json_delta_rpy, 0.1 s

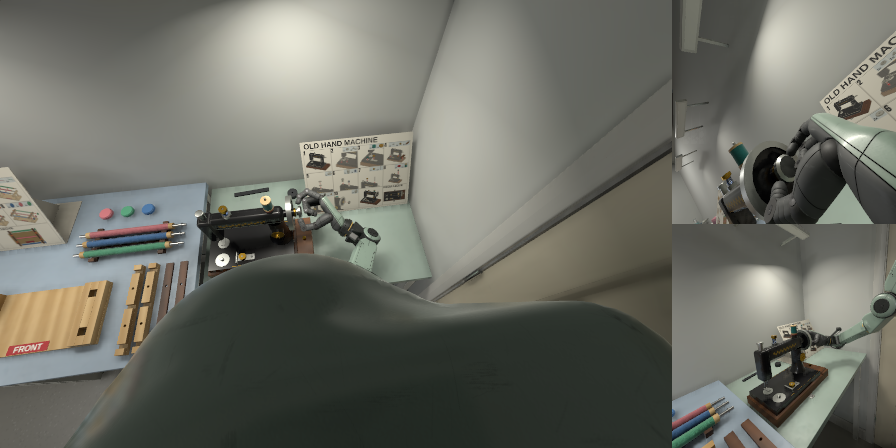R 561 -62 205, 23 97 0, 91 -21 36, 28, tips 22 24 129, 22 89 130, 8 53 89, -13 49 80. Base. Camera 89 -23 982, 43 -17 -88, -36 -93 0

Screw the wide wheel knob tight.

{"arm": {"position": {"x": -0.5, "y": 0.1, "z": -0.2}, "rotation": {"roll": -0.7, "pitch": -3.2, "yaw": 0.3}}}
